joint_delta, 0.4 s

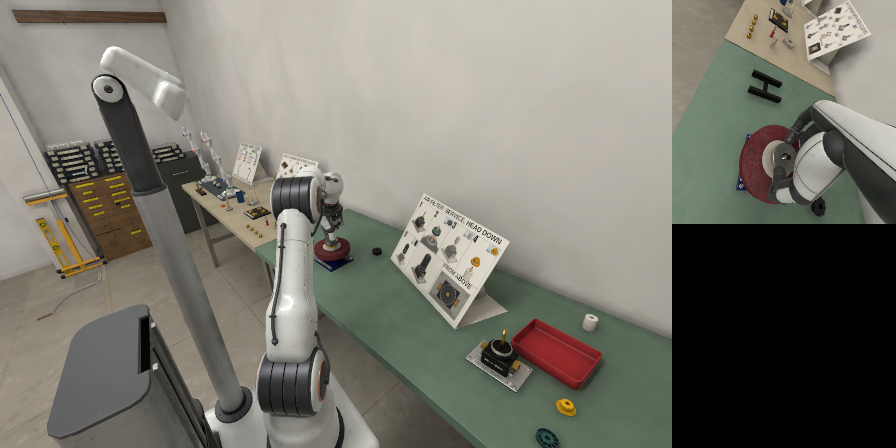R joints -52 31 79 -2 50 -42, 460 577 95, 1 -17 -99, 28 95 -16, 28, tips 23 33 158, 23 100 159, 9 64 89, -15 61 80, -31 59 73. Torso joints 461. Base. Camera -22 -403 715, 42 79 -44, 86 -51 -10

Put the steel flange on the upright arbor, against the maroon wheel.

R500501506505489501485t502522492i503481492m500499500r500500500l501500501 B500500500
